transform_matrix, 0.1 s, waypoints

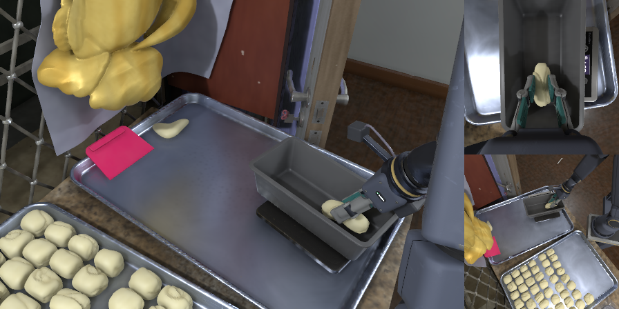R 414 -128 76, 42 24 -87, 48 -88 0, 24. Camera 29 221 600, 71 -26 -66, -30 -95 5
matrix: 0.768 0.479 0.425 0.414 0.418 -0.878 0.236 -0.128 0.486 -0.004 -0.874 0.076; gripper: 0.024

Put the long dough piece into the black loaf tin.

matrix: 0.769 0.479 0.424 0.413 0.419 -0.878 0.232 -0.127 0.483 -0.001 -0.876 0.055; gripper: 0.040
